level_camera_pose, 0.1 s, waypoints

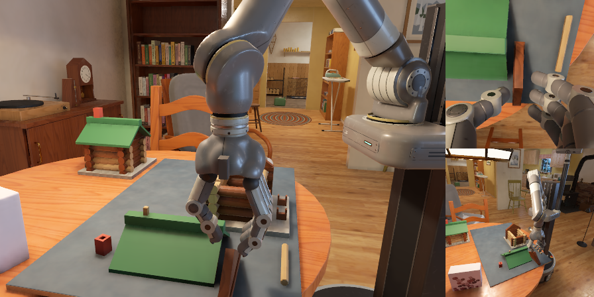R 19 286 492, 3 100 0, 98 -3 -18, 30, tips 0 -27 176, 30 26 178, 0 26 178, -30 25 178. Base. Camera 404, 0 27 96, 100 -2 0
R505571373503600500598497482030t500500500i500500500m500500500r500500500 B500500500

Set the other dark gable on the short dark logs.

R505572373503600499598497482030t500499500i500499500 B499500500
